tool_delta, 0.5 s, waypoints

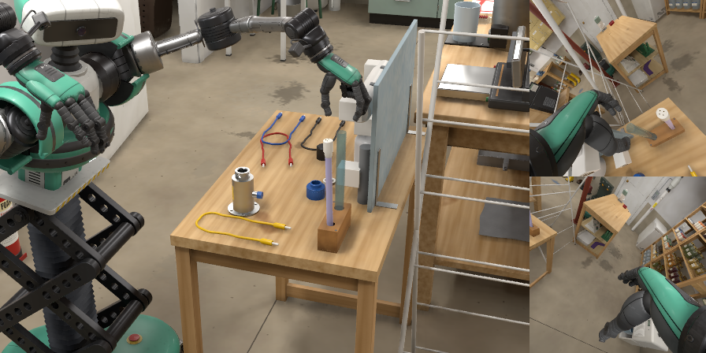R -330 526 1156, 0 100 0, 94 0 -33, 96, tips 15 -12 123, 21 106 124, 4 106 125, -13 107 122, -28 104 102. L 168 686 1626, 0 100 -1, -94 0 33, 52, tips 15 -13 124, 23 -80 125, 6 -80 125, -10 -40 66, -21 -39 60. Base. Camera 1760, -1 46 89, 100 2 0

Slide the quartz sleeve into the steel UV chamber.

R500500500 L493491520501500500501t500500500i500500500m500500500r500500500l500500500 B500500500
